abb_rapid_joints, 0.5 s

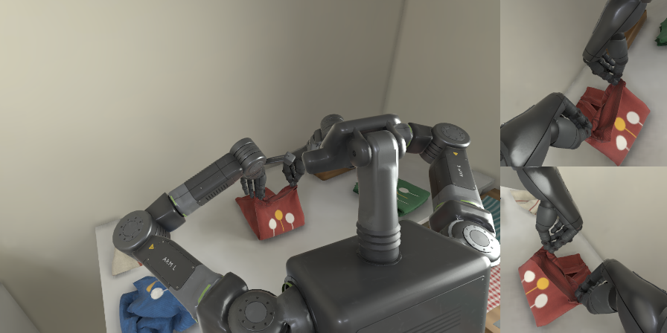R joints 125 42 -90 109 -89 64 -145, 530 -71 148, -4 6 -100, 80 60 0, 0, tips 13 45 123, 22 48 125, 3 55 126, -13 47 122, -28 49 109. L joints 107 34 -65 115 71 -90 58, 511 51 147, -3 -6 -100, -93 36 0, 0, tips 15 -42 124, 22 -49 125, 5 -51 125, -12 -47 121, -28 -49 109. Torso joints 114. Base. Camera -154 299 675, 82 -27 -51, -34 -94 -5
T_ROB_R: MoveAbsJ [125.3,41.8,-90.0,108.6,-89.3,64.1,-144.8], vmax, fine, tool0;
T_ROB_R: g_MoveTo 0.0;
T_ROB_R: Set_thumb [13.4,45.0,123.3];
T_ROB_R: Set_index [21.6,47.8,124.8];
T_ROB_R: Set_middle [3.5,54.7,125.9];
T_ROB_R: Set_ring [-12.6,47.1,121.9];
T_ROB_R: Set_little [-28.0,49.1,109.4];
T_ROB_L: MoveAbsJ [106.7,33.5,-65.4,114.9,70.8,-90.5,57.9], vmax, fine, tool0;
T_ROB_L: g_MoveTo 0.0;
T_ROB_L: Set_thumb [14.5,-41.6,124.0];
T_ROB_L: Set_index [21.6,-49.5,125.4];
T_ROB_L: Set_middle [4.5,-50.9,125.2];
T_ROB_L: Set_ring [-12.3,-47.1,121.2];
T_ROB_L: Set_little [-28.0,-49.3,109.3];
Set_torso [113.8];
Set_base [0.0,0.0,0.0];

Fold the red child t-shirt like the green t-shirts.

T_ROB_R: MoveAbsJ [125.3,41.7,-90.0,108.6,-89.3,64.1,-144.8], vmax, fine, tool0;
T_ROB_R: Set_thumb [20.0,77.3,104.3];
T_ROB_R: Set_index [18.3,28.7,114.5];
T_ROB_R: Set_middle [5.2,42.6,120.1];
T_ROB_R: Set_ring [-12.6,47.5,121.9];
T_ROB_R: Set_little [-27.9,49.1,109.4];
T_ROB_L: MoveAbsJ [106.7,33.5,-65.3,114.9,70.8,-90.5,57.8], vmax, fine, tool0;
T_ROB_L: Set_thumb [19.9,-76.0,104.7];
T_ROB_L: Set_index [18.5,-28.9,115.1];
T_ROB_L: Set_middle [4.9,-40.4,119.8];
T_ROB_L: Set_little [-27.9,-49.3,109.3];
Set_base [0.6,0.0,0.0];
